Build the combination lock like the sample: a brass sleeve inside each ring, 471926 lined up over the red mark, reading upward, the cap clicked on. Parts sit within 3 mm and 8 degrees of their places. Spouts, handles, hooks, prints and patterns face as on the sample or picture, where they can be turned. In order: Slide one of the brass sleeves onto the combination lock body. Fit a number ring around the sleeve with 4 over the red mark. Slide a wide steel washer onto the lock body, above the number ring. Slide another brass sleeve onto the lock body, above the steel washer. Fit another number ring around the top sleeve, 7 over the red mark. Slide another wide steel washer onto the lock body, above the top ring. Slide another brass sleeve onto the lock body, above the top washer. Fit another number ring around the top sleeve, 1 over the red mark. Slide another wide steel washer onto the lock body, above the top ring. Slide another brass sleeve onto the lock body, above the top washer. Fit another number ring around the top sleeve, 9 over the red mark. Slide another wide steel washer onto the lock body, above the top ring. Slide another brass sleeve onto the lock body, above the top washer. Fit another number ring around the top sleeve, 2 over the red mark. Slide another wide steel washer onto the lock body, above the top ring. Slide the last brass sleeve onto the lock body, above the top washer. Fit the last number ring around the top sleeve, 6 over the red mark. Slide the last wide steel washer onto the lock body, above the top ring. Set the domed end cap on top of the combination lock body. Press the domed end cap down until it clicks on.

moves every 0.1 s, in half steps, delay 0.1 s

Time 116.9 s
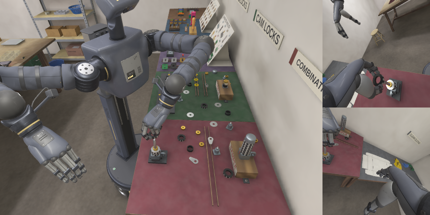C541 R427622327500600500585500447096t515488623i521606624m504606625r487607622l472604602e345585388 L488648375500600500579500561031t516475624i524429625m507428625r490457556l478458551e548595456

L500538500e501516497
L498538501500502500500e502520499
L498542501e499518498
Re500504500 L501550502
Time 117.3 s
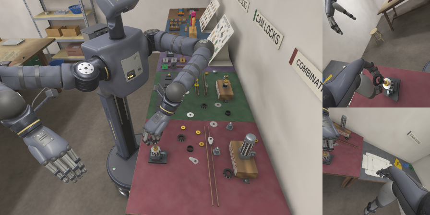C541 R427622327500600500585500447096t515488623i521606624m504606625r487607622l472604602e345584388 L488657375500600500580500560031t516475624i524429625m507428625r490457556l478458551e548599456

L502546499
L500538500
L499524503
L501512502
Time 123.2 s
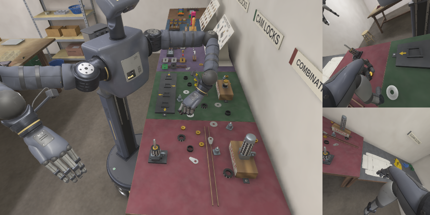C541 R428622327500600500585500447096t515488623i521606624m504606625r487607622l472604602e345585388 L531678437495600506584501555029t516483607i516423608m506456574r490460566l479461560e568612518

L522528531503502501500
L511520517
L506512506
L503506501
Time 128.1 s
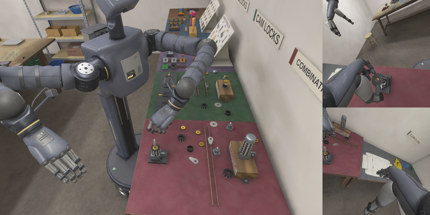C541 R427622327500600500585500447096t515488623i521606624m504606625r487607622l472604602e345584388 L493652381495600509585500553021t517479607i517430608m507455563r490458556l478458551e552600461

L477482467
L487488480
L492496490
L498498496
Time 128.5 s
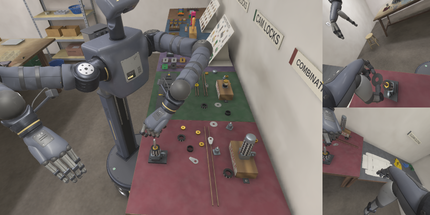C541 R427622327500600500585500447096t515488623i521606624m504606625r487607622l472604602e345585388 L488648375495600508585500553021t517479607i517430608m507455563r490458556l478458551e545598453

hold
hold
L499514498
L498532496
L499540498
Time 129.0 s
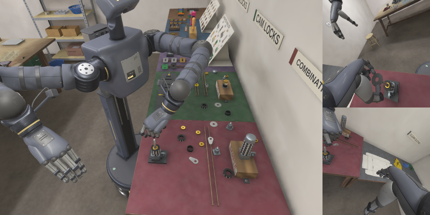C541 R427622327500600500585500447096t515488623i521606624m504606625r487607622l472604602e345585388 L488649374495600508585500553021t517479607i517430608m507455563r490458556l478458551e545599452

L500538500e503538501
L501532502
L501522502
L500514500
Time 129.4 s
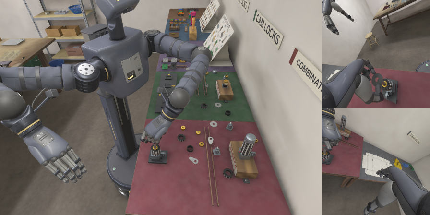C541 R427622327500600500585500447096t515488623i521606624m504606625r487607622l472604602e345585388 L488658374495600508585500553021t517479607i517430608m507455563r490458556l478458551e545606452

L500512500
L500512500
L500516500
L501530502
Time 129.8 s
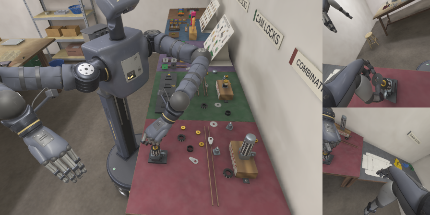C541 R427622327500600500585500447096t515488623i521606624m504606625r487607622l472604602e345585388 L488661374495600508585500553021t517479607i517430608m507455563r490458556l478458551e545608452

L501542502
L500542500e496546502
L500534500e496540502
L500524500
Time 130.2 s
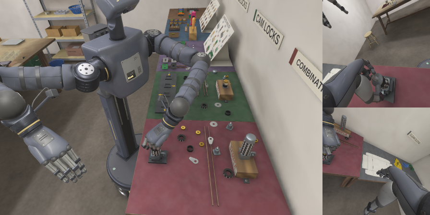C541 R427622327500600500585500447096t515488623i521606624m504606625r487607622l472604602e345585388 L488669374495600508585500553021t517479607i517430608m507455563r490458556l478458551e544615452

L500512500
hold
hold
hold
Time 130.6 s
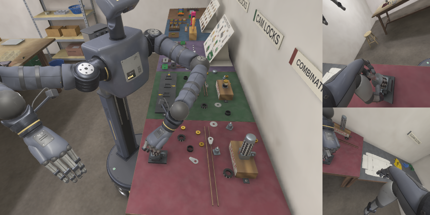C541 R427622327500600500585500447096t515488623i521606624m504606625r487607622l472604602e345585388 L488672374495600508585500553021t517479607i517430608m507455563r490458556l478458551e544618452

Lt500496498i501505498
L501498502t499500500i500501500
L501494502t500502500i500498500
L500486500t500503500i500497500
L500474500t499506500i499493500m500500502r500500501l500501501
L500460500t499503500m500501506r500501502
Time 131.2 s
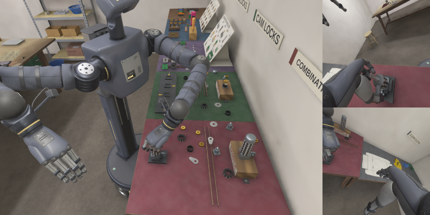C541 R427622327500600500585500447096t515488623i521606624m504606625r487607622l472604602e345585388 L488670374495600508585500553025t516481607i517428608m507455563r490458556l478458551e544617452

L500444500t500501499r500501506l501502505
L500432500m499500506r500501505l501501504e502462499
Re500500500 L501438502m499500506l501502504e502462499
L501454502r500500502l500501504e502470499
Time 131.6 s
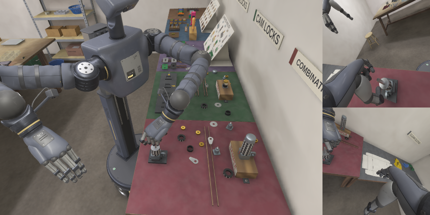C541 R427622327500600500585500447096t515488623i521606624m504606625r487607622l472604602e345584388 L488657374495600508585500553029t516483607i516423608m506456570r490459562l479460555e545611452

L498476501501500502500r500500502l500500504
Lr500500502
Lr500500502
Lr500500502
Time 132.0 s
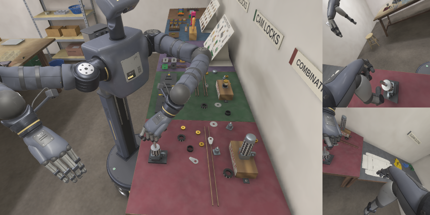C541 R427622327500600500585500447096t515488623i521606624m504606625r487607622l472604602e345585388 L488653374494599508585500553028t516483607i516423608m506456574r490459564l478461559e545607452

hold
Lt501502504i500497505m500500505
Lt503509512i501488514m499495523
Lt500518516i503478515m499472543
Lt497524511i505478509m500449542
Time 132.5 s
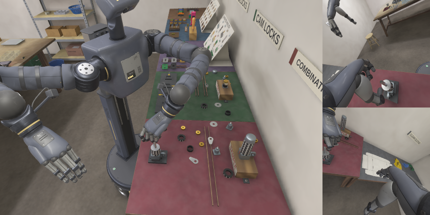C541 R427622327500600500585500447096t515488623i521606624m504606625r487607622l472604602e345585388 L488653374494599508585500553040t518489616i516413619m505455590r490459566l478461560e545607452

Lt499518504i505489503m501446525
Lt500510500i505495500m501467506
Lt499504500m501484501
hold
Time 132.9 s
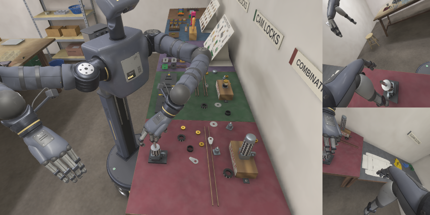C541 R427622327500600500585500447096t515488623i521606624m504606625r487607622l472604602e345585388 L487653374494599508585500553096t517511623i523395625m506398625r490459566l478461560e545607452

Lt499501500m500497500
Lt500499500i500501500
L506490506500498500500t500491501i500509501m500509500
L512476514500496500500t500486501i500514501m500512500
L526476531499490498500t500486501i500513500m500512500
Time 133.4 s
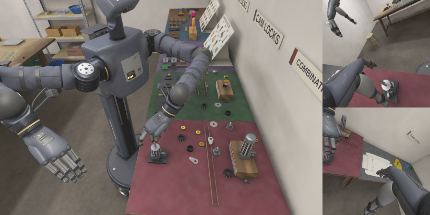C541 R427622327500600500585500447096t515488623i521606624m504606625r487607622l472604602e345585388 L488652374494599508584500554096t515510623i523398625m506396625r490459566l478461560e546606453

L544488551499480498500i500511500m500512500
L560498567500472500500i500511500m500512500e561480585
Re500500500 L570504578500468500500t500498498i500512500m500512500
L571506584500468500500t500491500i500512500m500512500
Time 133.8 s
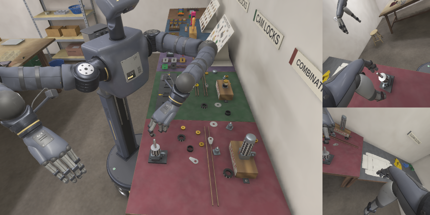C541 R427622327500600500585500447096t515488623i521606624m504606625r487607622l472604602e345585388 L497649384494600507576500565066t515496625i523415626m506413625r490459566l478461560e556602466

L570506582499468498500t500488500i500511500m500512500
L570506582499468498500t500489500i500505500m500505500
L570504582499468498500t500490500i500504500m500505500
L570506582500468500500t500497499i500503499m500503499
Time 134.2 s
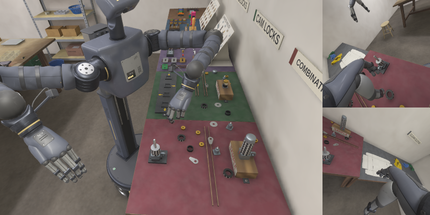C541 R427622327500600500585500447096t515488623i521606624m504606625r487607622l472604602e345585388 L513650403494600504557500582042t515485625i523429626m506427625r490459566l478461560e566600491

L572508581502468499500t501485497i499510498m500511497r500500498l500500498e507496613
L572506581501470497500t500498500i500501500m500501500r500501500l501500500e497494611
L569504580501470497500t501485497i500505499m500506499r500500499l501500499e490498615
L570506582502468499500t499503501i501495501m500496501r500500501l500500501e481506611
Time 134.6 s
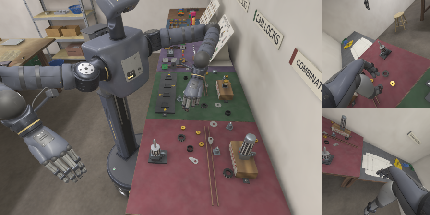C541 R428622327500600500585500447096t515488623i521606624m504606625r487607622l472604602e345585388 L529652421494600502535501594024t516473623i523435624m506434624r490460565l479461559e568599517

L570506582501468497500m500497501e473508608
L570506582501468497500e466510603
L569506580501468497500e460514597
L571506580502468499500e455516593
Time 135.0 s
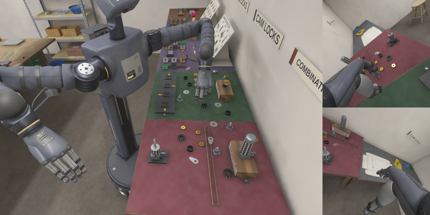C541 R428622327500600500585500447096t515488623i521606624m504606625r487607622l472604602e345585388 L545653439495600500511500599030t515475624i524431625m506431625r490460566l478461559e562601542

L571506580502468499500e451512582
L572506581501468497500e447508575
L570506582501468497500
L570504582501468497500
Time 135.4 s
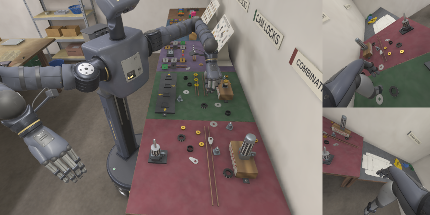C541 R428622327500600500585500447096t515488623i521606624m504606625r487607622l472604602e345585388 L561654458496600499486500599031t515476624i524430625m506430625r490460566l478461560e551604561

L569506580502468499500
L571506580502468499500
L571506580501468497500
L571506580501468497500
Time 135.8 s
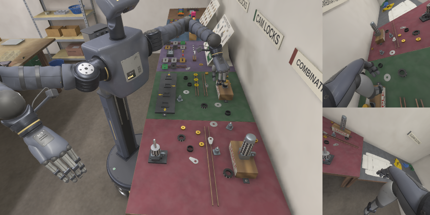C541 R427622327500600500585500447096t515488623i521606624m504606625r487607622l472604602e345585388 L576655476497600499461500592031t515476624i524430625m506430625r490460566l478461560e540607573

L570506582502468499500
L570506582504468498500
L571506580504468498500
L566524573501470497500
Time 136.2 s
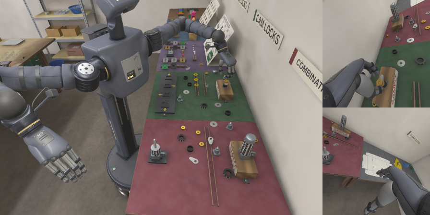C541 R427622327500600500585500447096t515488623i521606624m504606625r487607622l472604602e345585388 L592657494499600499440500580031t515476624i524430625m506430625r490460566l478461560e532608579

L556548565501474497500
L545566553502478499500
L536574540502484499500e506504494
L524566528502488499500e508504493
